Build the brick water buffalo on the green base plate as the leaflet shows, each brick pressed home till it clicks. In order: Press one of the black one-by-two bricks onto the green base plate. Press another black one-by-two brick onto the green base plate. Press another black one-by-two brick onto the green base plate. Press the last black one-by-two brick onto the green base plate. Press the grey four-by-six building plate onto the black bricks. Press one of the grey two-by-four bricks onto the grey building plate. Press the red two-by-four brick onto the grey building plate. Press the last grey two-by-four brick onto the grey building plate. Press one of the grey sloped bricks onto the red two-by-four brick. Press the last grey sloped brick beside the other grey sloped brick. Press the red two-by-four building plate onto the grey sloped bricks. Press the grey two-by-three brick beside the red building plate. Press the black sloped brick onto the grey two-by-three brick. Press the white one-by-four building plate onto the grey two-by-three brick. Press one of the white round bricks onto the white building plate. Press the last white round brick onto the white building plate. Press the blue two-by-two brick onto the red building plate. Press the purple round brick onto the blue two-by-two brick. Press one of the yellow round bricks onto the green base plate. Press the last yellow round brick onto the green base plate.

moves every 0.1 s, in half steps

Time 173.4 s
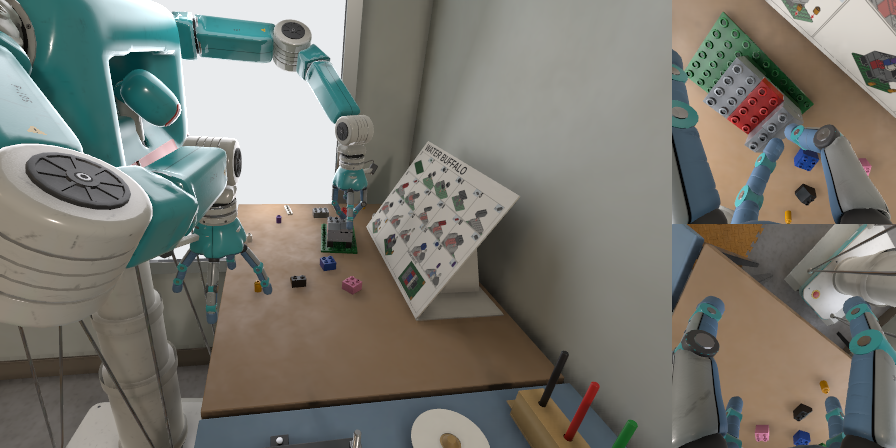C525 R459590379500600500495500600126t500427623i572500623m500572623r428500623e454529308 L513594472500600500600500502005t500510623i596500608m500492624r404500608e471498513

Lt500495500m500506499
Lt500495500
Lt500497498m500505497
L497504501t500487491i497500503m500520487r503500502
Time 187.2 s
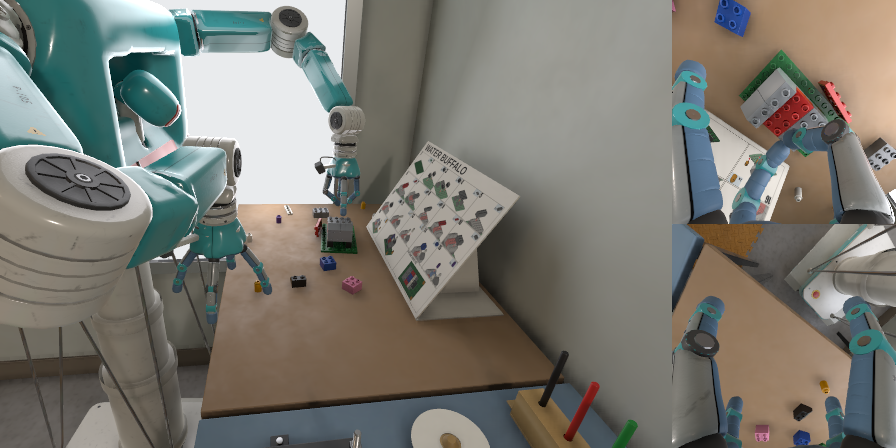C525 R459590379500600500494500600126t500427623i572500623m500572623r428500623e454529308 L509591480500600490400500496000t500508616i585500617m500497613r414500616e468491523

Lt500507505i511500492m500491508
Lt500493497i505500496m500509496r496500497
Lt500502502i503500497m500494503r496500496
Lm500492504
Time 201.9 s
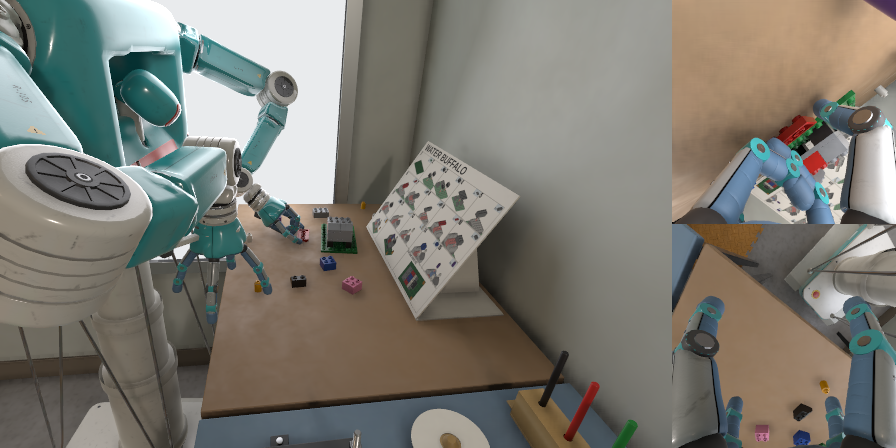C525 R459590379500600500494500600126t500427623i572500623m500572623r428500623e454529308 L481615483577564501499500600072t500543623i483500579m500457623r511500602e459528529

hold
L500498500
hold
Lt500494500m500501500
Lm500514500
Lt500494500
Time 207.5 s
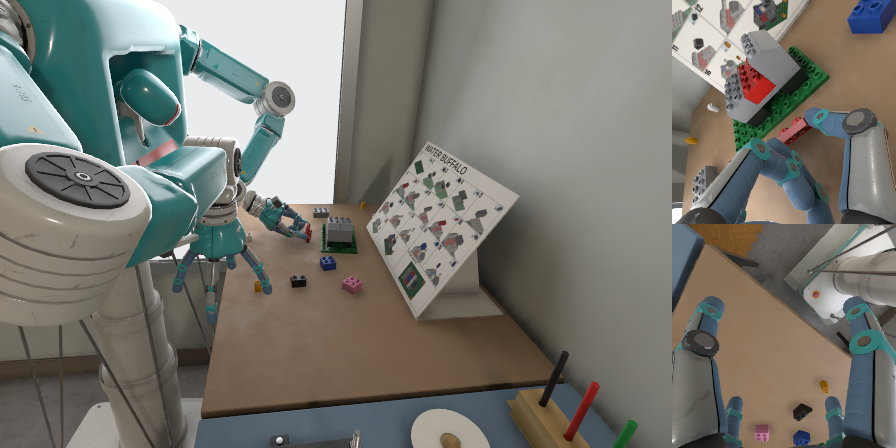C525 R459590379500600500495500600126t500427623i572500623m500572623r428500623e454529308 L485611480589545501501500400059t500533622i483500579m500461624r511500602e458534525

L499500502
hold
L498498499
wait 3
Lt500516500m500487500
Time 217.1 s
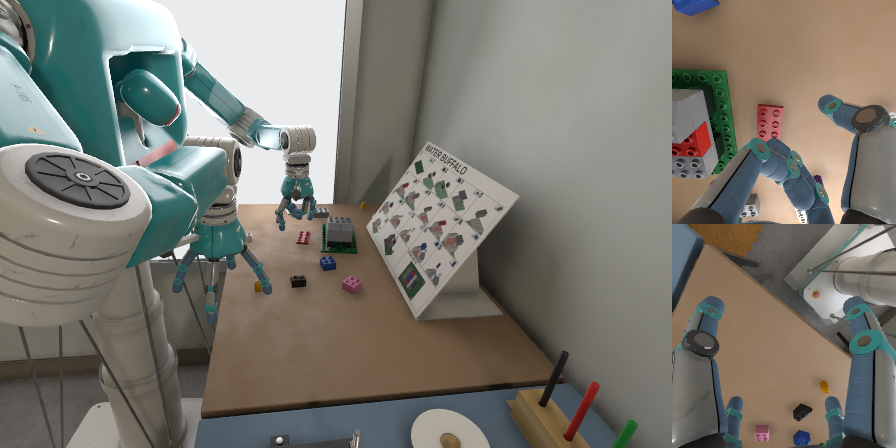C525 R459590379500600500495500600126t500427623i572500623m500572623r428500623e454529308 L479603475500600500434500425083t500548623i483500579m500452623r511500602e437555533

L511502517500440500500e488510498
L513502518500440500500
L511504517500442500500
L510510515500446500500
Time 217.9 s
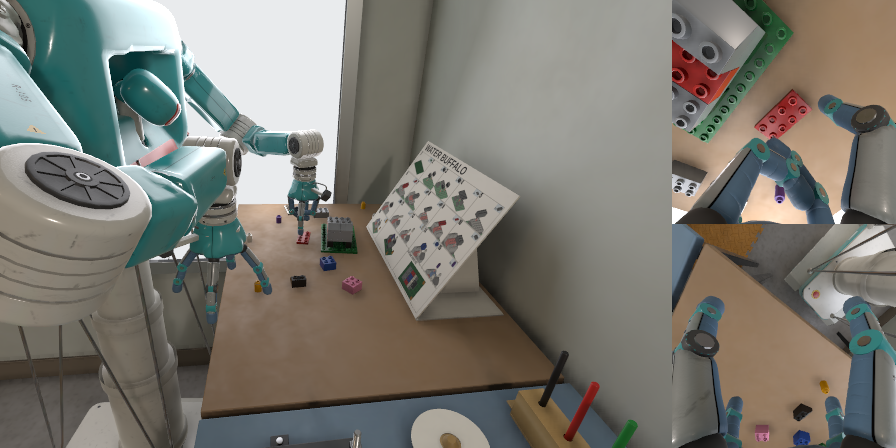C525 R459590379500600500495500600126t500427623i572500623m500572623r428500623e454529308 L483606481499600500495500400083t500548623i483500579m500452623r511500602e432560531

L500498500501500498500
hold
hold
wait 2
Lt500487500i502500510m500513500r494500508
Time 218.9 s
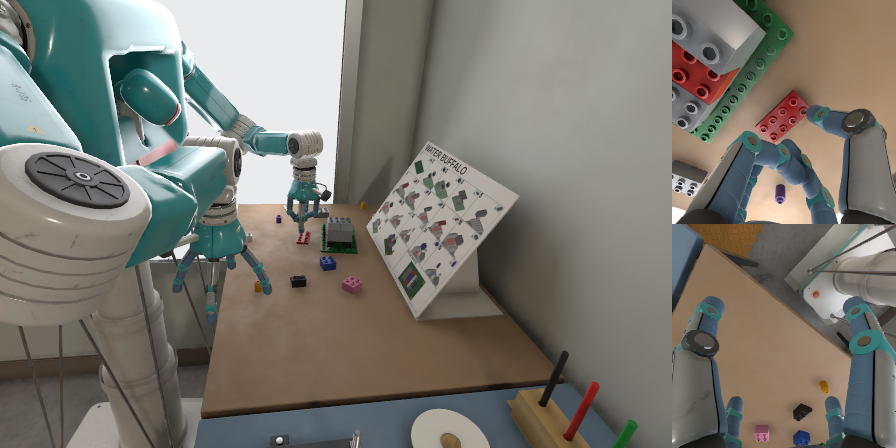C525 R459590379500600500495500600126t500427623i572500623m500572623r428500623e454529308 L484606481500600500495500400058t500535623i490500595m500464623r495500617e432560531

Li510500513r483500508
Li512500512r484500506
Li513500511r484500504
Li514500510r485500503
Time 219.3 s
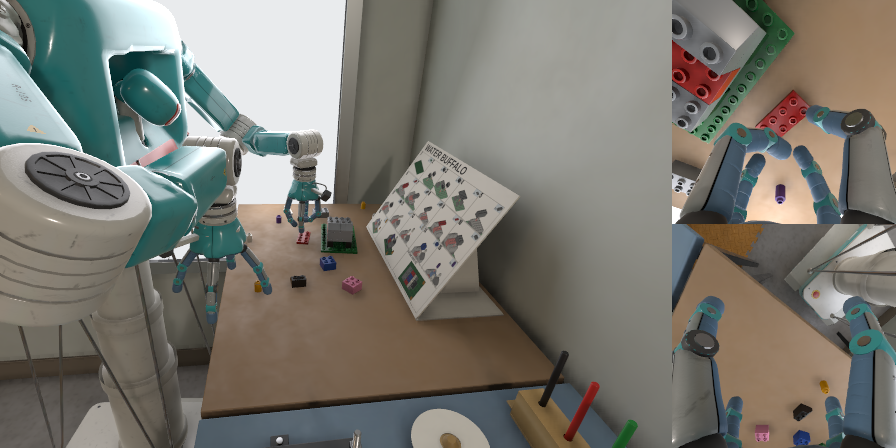C525 R459590379500600500495500600126t500427623i572500623m500572623r428500623e454529308 L484606481500600500495500400058t500535623i501500608m500465623r478500624e432560531

Li515500509r486500501
Li516500508r486500501
Li516500507r487500500
Li515500506r486500499
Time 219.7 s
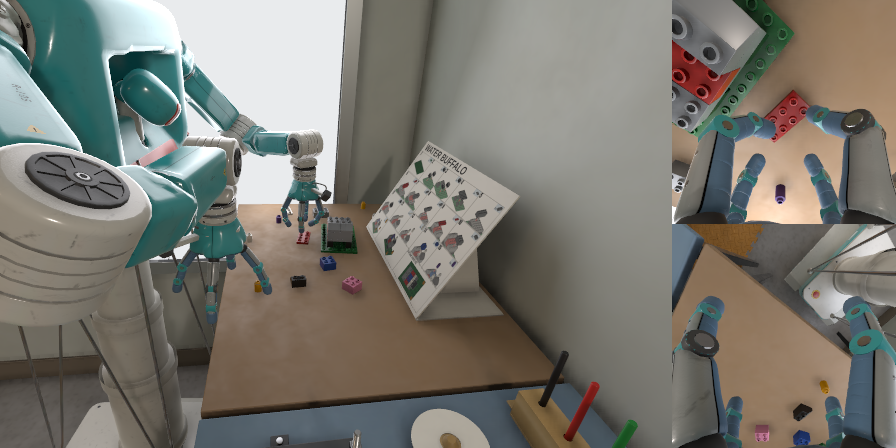C525 R459590379500600500495500600126t500427623i572500623m500572623r428500623e454529308 L484606481500600500495500400058t500535623i519500618m500465623r462500625e432560531

Li512500505r487500498
Li508500503r489500498
hold
hold
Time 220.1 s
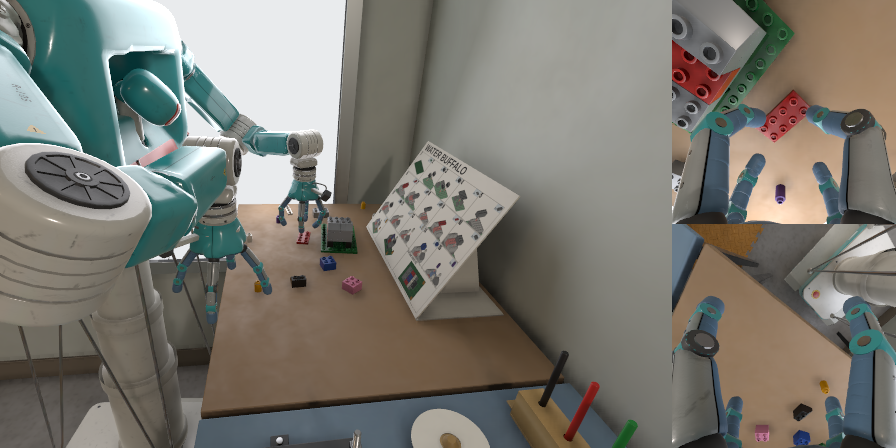C525 R459590379500600500495500600126t500427623i572500623m500572623r428500623e454529308 L484606481500600500495500400058t500535623i531500623m500465623r448500623e432560531

hold
L501516498
L501534498
L501532498
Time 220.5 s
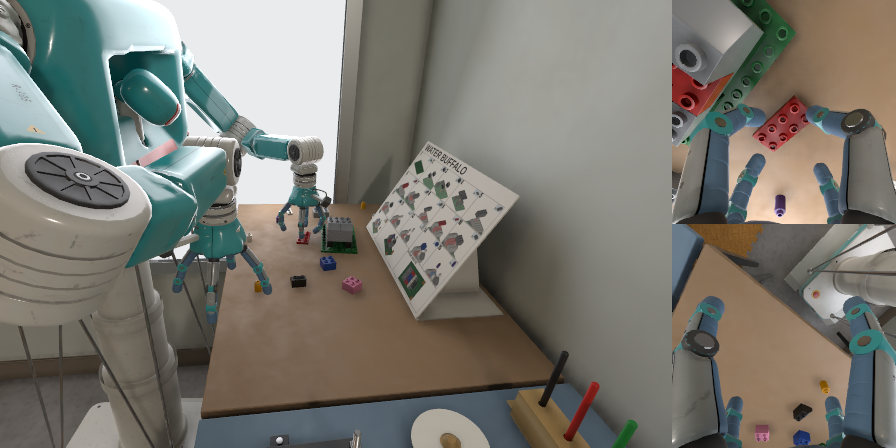C525 R459590379500600500495500600126t500427623i572500623m500572623r428500623e454529308 L484611481500600500495500400058t500535623i531500623m500465623r447500623e431561530

L500520500
L500510500498500499500
L498504499
hold
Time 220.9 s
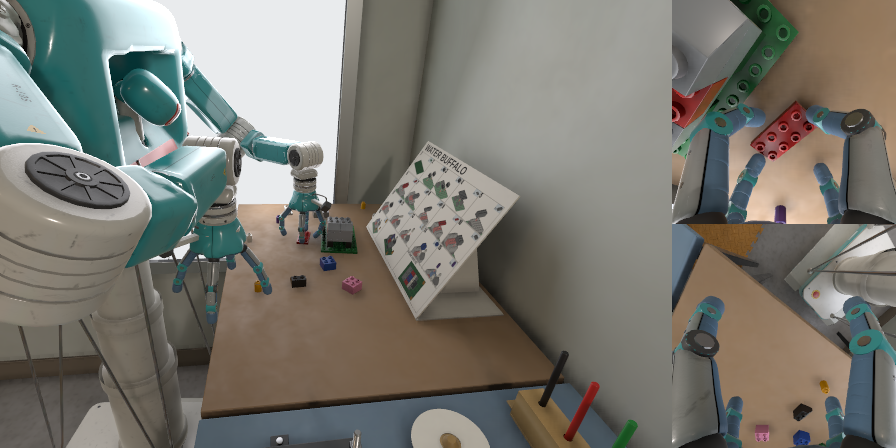C525 R459590379500600500495500600126t500427623i572500623m500572623r428500623e454529308 L484614480500600500495500400058t500535623i531500623m500465623r447500623e430561529

hold
hold
Lt500490500m500505501
hold
Lm500506501
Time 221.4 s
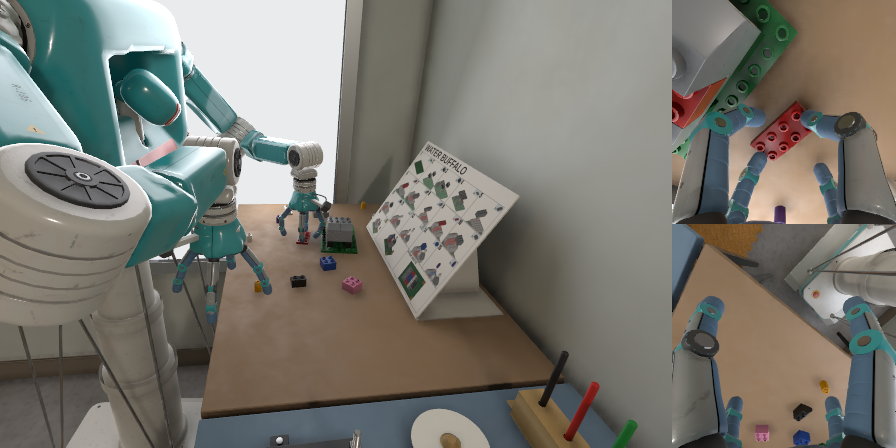C525 R459590379500600500495500600126t500427623i572500623m500572623r428500623e454529308 L484614480500600500495500400049t500529624i531500623m500467624r447500623e430562529

Lt500493499m500506500
Lt500491498m500507500
Lt500490497m500507499
Lt500491497
Lt500492497
Lt500493497
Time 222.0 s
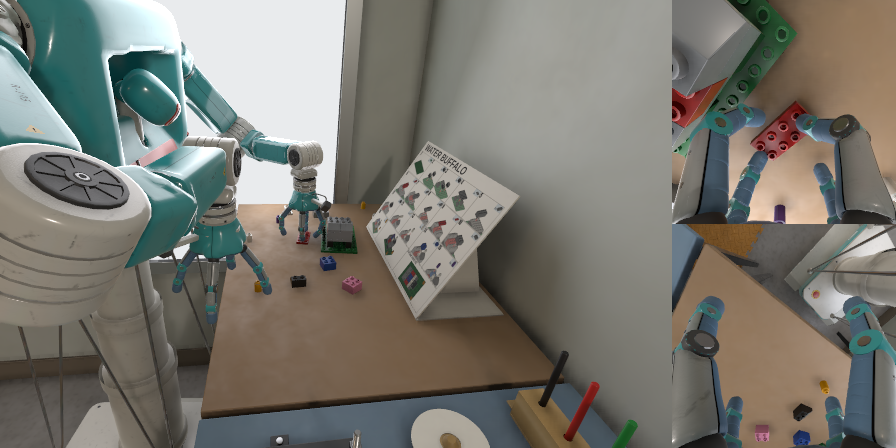C525 R459590379500600500495500600126t500427623i572500623m500572623r428500623e454529308 L484613480500600500495500400043t500524623i531500623m500467625r447500623e431561529

hold
hold
L499496502
L499490502
L500482500
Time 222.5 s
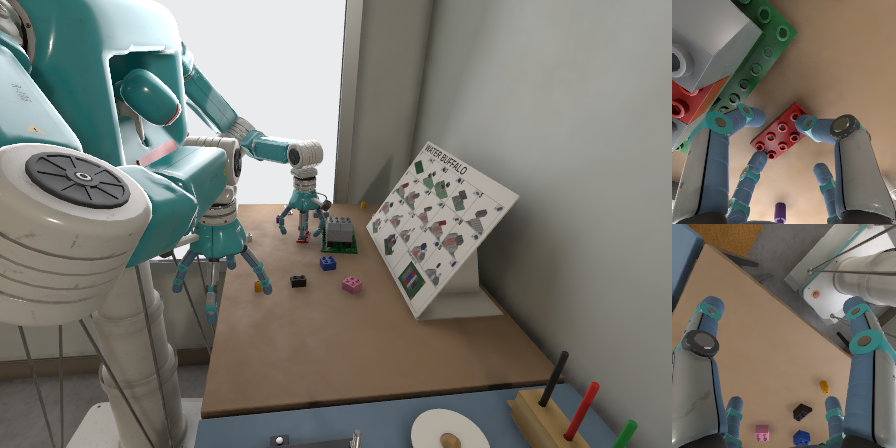C525 R459590379500600500495500600126t500427623i572500623m500572623r428500623e454529308 L484612480500600500495500400043t500523623i531500623m500467625r447500623e431561529

L498476499
L498482499
hold
hold
hold
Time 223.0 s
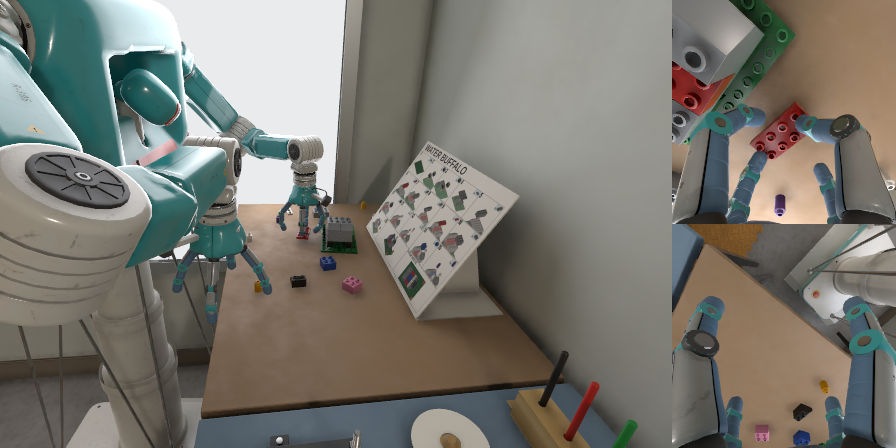C525 R459590379500600500495500600126t500427623i572500623m500572623r428500623e454529308 L484610480500600500495500400043t500523623i531500623m500467625r447500623e431561530

L499476502e510490508
L499454502
L503444502
L507442504
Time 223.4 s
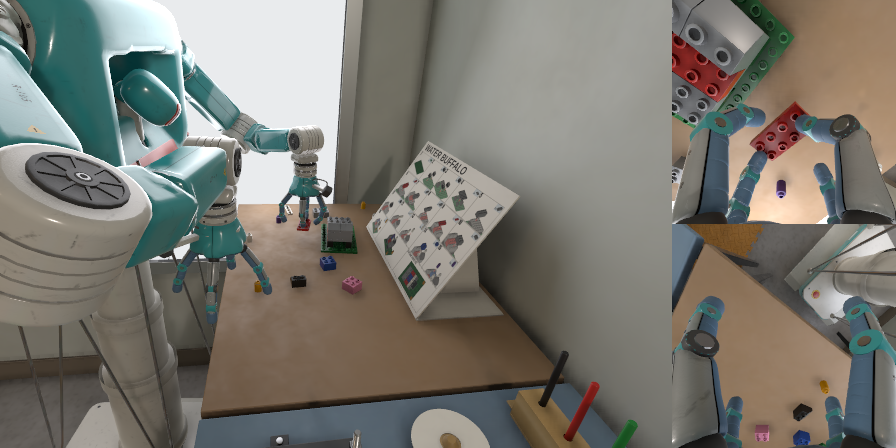C525 R459590379500600500495500600126t500427623i572500623m500572623r428500623e454529308 L484602481500600500495500400043t500523623i531500623m500467625r447500623e433558531

L511452504
L514466503e522478505
Le517482507
L502492501
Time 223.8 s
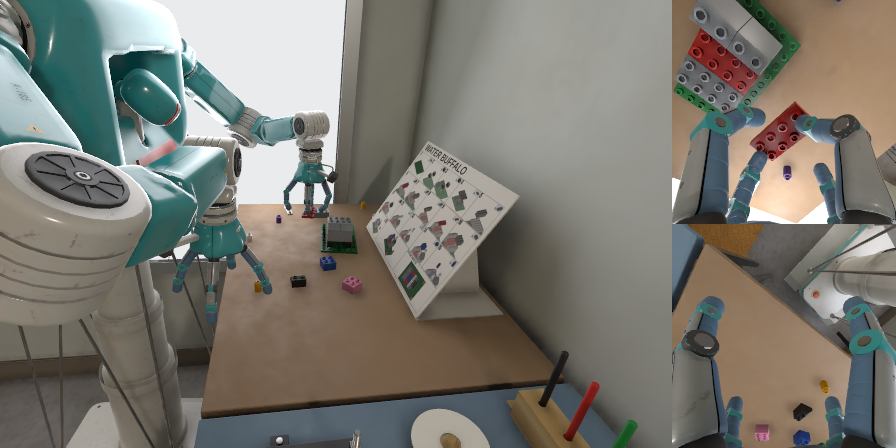C525 R459590379500600500495500600126t500427623i572500623m500572623r428500623e454529308 L487595481500600500495500400043t500523623i531500623m500467625r447500623e437554532

hold
hold
Lt500503501i508500500r494500500
Lt500504501i511500501
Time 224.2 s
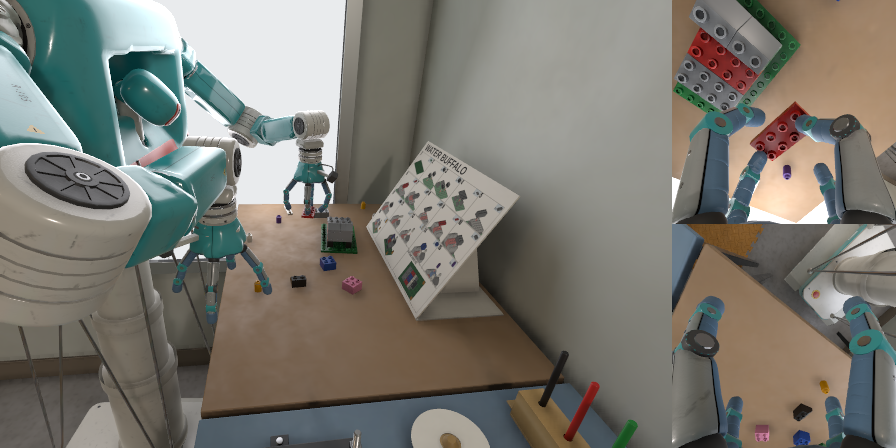C525 R459590379500600500495500600126t500427623i572500623m500572623r428500623e454529308 L487595481500600500495500400043t500523623i531500623m500467625r447500623e438554533

Lt500505501i511500501r489500498
Li511500501r489500498
Lt500499500i511500500m500505500r489500497
Lt500494499i511500500m500505500r489500497
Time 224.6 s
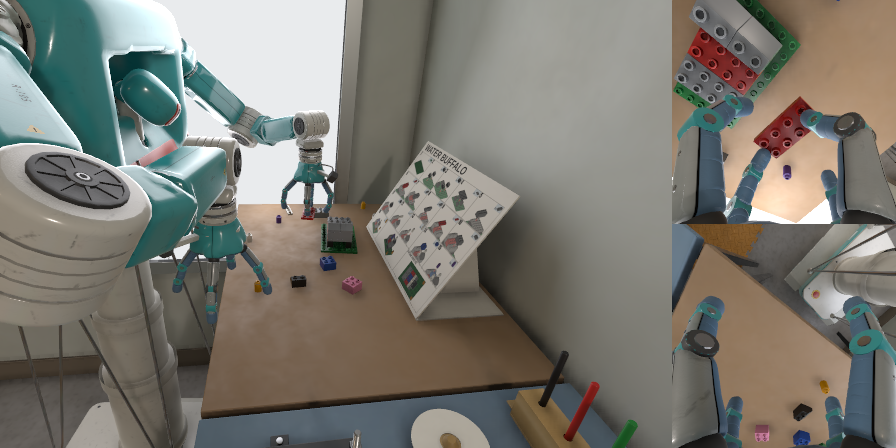C525 R459590379500600500495500600126t500427623i572500623m500572623r428500623e454529308 L487595481500600500495500400044t500529624i546500624m500472624r434500621e438554533

Lt500490497i511500499m500505499r489500496
Lt500488496i511500499r490500496
Lt500486495i511500498m500507498r492500497
Lt500487495i511500498r494500498
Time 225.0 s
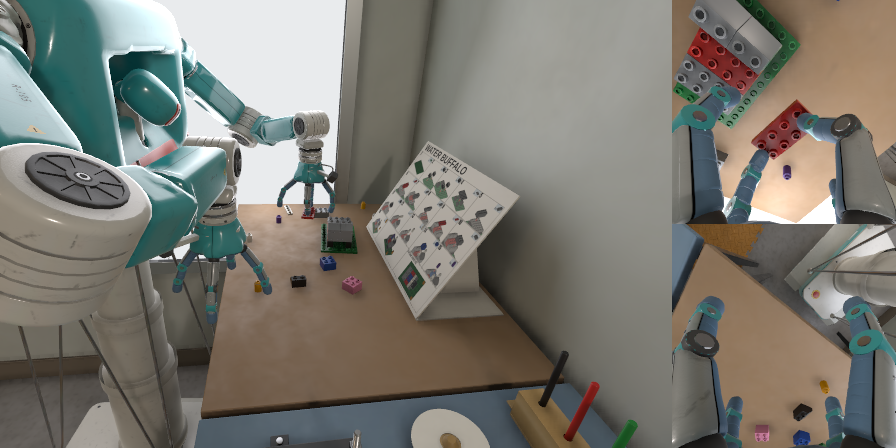C525 R459590379500600500495500600126t500427623i572500623m500572623r428500623e454529308 L487595481500600500495500400043t500524623i559500623m500468626r423500617e437554533

hold
hold
L485504478
L471510458
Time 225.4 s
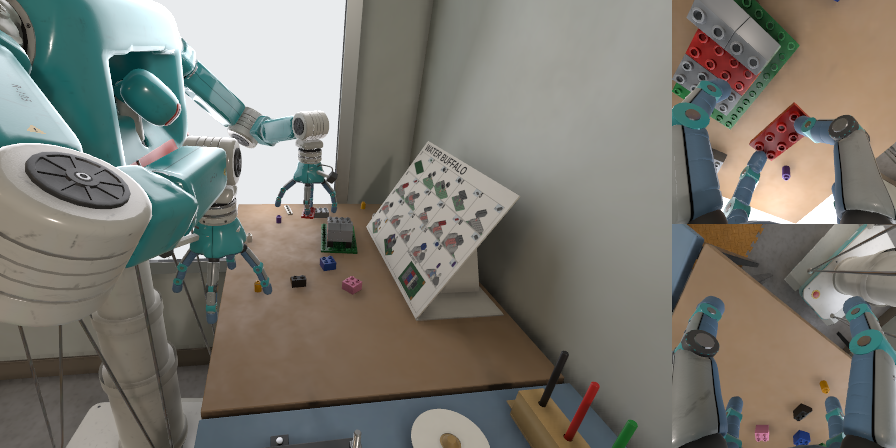C525 R459590379500600500495500600126t500427623i572500623m500572623r428500623e454529308 L486595480500600500495500400043t500522622i566500622m500466626r419500616e437555532

L465512448
L465516448
L463538447
L463562447
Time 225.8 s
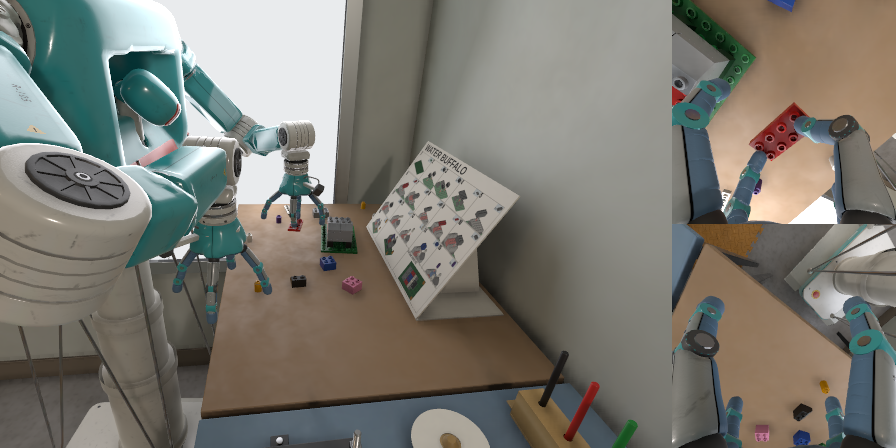C525 R459590379500600500495500600126t500427623i572500623m500572623r428500623e454529308 L478601468500600500495500400043t500522622i566500622m500466626r419500616e435560525

L473562462
L487550482
L497532494
L498516499
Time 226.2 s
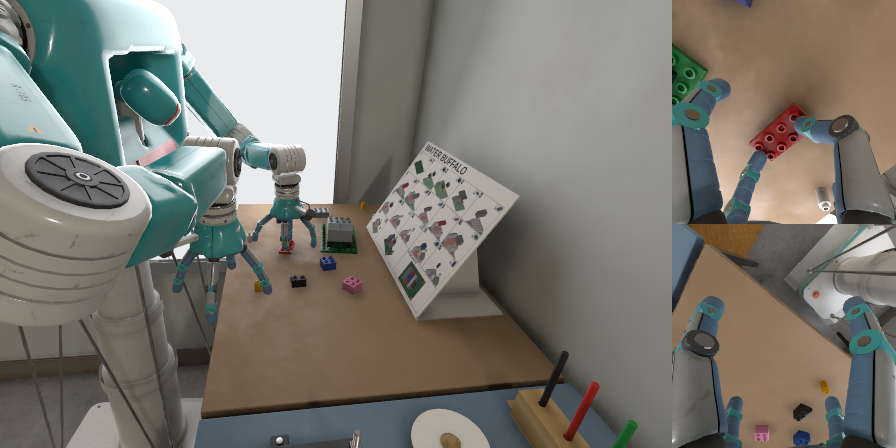C525 R459590379500600500495500600126t500427623i572500623m500572623r428500623e454529308 L475612463500600500495500400043t500522622i566500622m500466626r419500616e432564521

hold
Lt500504501i511500496r496500498
Lt500507502
Lt500509502i511500496
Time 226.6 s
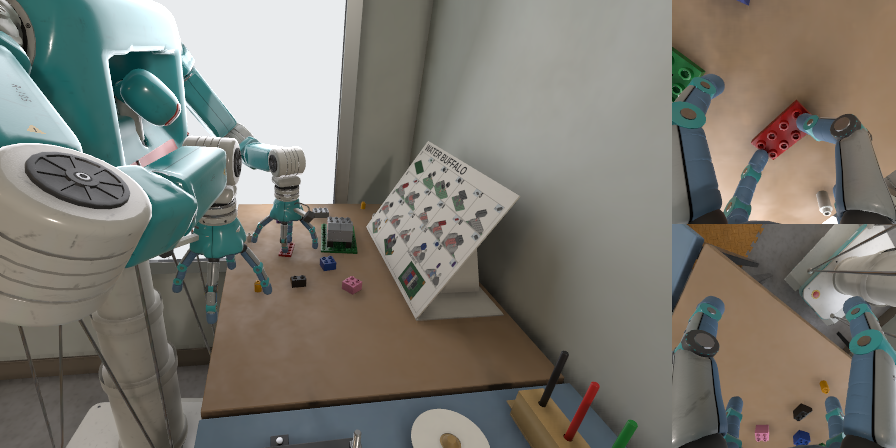C525 R459590379500600500495500600126t500427623i572500623m500572623r428500623e454529308 L475613463500600500495500400043t500526624i574500620m500470626r417500615e432565521

Lt500511500i496500503m500496500r502500502
Lt500508498i504500499m500491501r495500498
Lt500506497i510500495r495500497
Lt500505498i510500495m500496501r494500496
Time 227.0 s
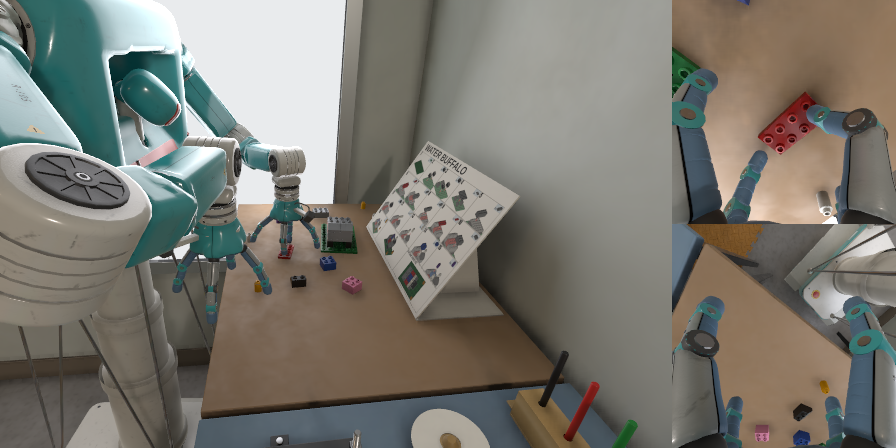C525 R459590379500600500495500600126t500427623i572500623m500572623r428500623e454529308 L475613463500600500495500400057t500536622i579500618m500466626r413500614e431565521

Lt500500501i510500494m500500499r495500497
Lt500498501i507500496m500500498
Lm500499498r497500498
Lt500498500i504500498m500499498r497500498
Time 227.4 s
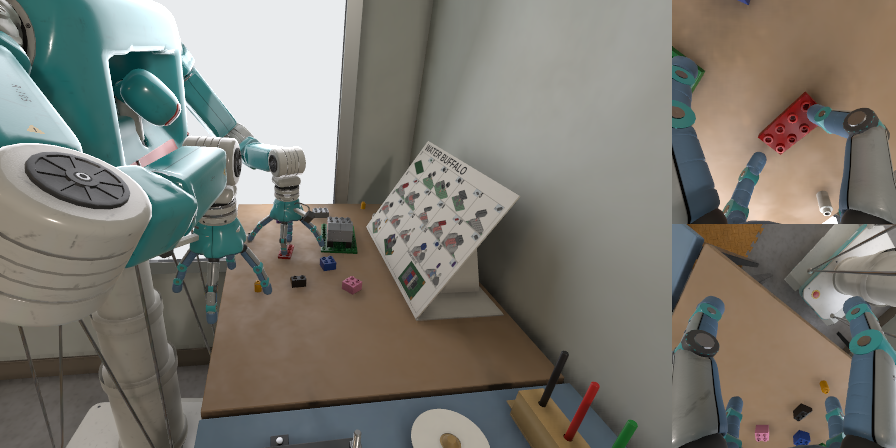C525 R459590379500600500495500600126t500427623i572500623m500572623r428500623e454529308 L475613463500600500495500400058t500536623i589500612m500465624r408500611e431565521

Li504500498m500500499r497500498
Li504500498
Li504500497r497500498
Li504500497
hold
L498498499e506496501
L499502490
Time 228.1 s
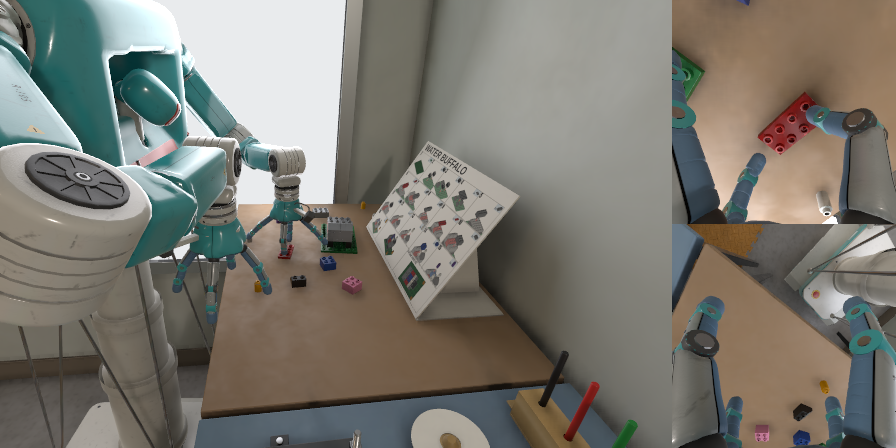C525 R459590379500600500495500600126t500427623i572500623m500572623r428500623e454529308 L475613463500600500495500400057t500535623i597500608m500465623r403500607e432564521

L499504481502498501500
L498502483
hold
hold
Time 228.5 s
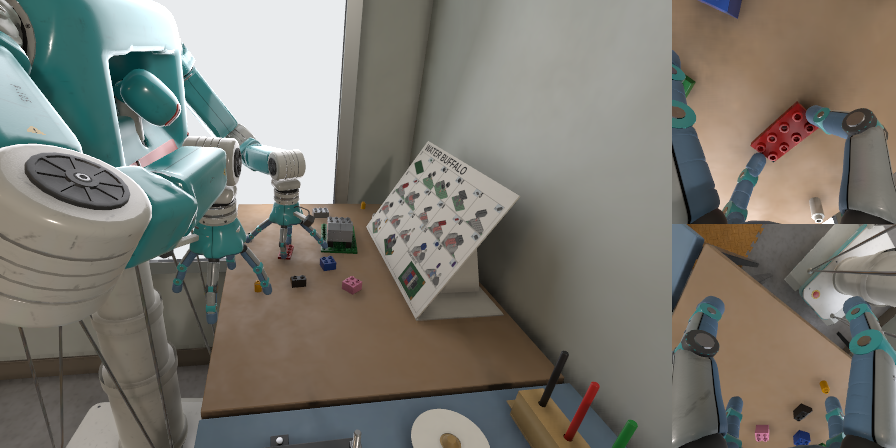C525 R459590379500600500495500600126t500427623i572500623m500572623r428500623e454529308 L475614460500600500496500400057t500535623i597500607m500465623r403500607e433565518

hold
Lt500493501m500505501
hold
Lt500494500m500505500
Lt500494499m500506500
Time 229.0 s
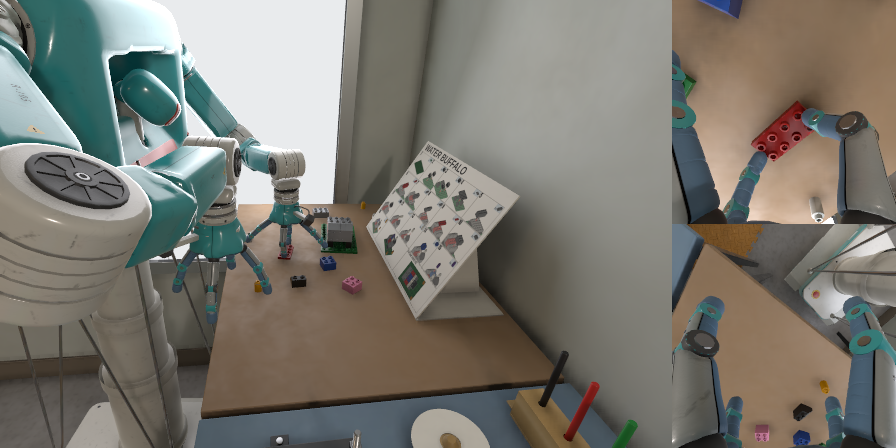C525 R459590379500600500495500600126t500427623i572500623m500572623r428500623e454529308 L475614460500600500496500400051t500531624i597500607m500467625r403500607e433565518

Lt500492498m500507499
Lt500490498
Lt500489497
Lt500488496
Lt500488495
